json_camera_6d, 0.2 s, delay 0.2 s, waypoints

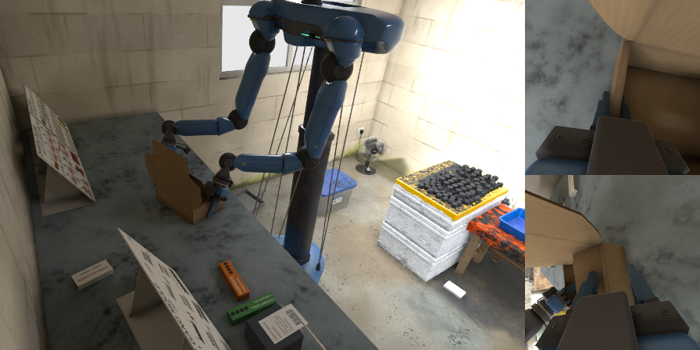R -421 1 1504, 1 95 -30, -63 24 74, 56. L -222 153 1398, -38 92 12, -75 -39 53, 13. Base. Camera 1739, 8 -85 -52
{"right": {"position": [-0.421, 0.001, 1.504], "rotation": [-0.774, -0.183, -0.606, -0.633, 0.239, 0.736], "gripper": 0.056}, "left": {"position": [-0.222, 0.153, 1.398], "rotation": [-0.532, -0.113, -0.839, -0.754, -0.387, 0.530], "gripper": 0.013}, "base": [0.000, 0.000, 0.000]}

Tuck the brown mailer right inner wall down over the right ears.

{"right": {"position": [-0.394, 0.025, 1.488], "rotation": [-0.694, -0.188, -0.695, -0.711, 0.028, 0.702], "gripper": 0.052}, "left": {"position": [-0.225, 0.160, 1.402], "rotation": [-0.516, -0.143, -0.845, -0.754, -0.393, 0.527], "gripper": 0.000}, "base": [0.000, 0.000, 0.000]}
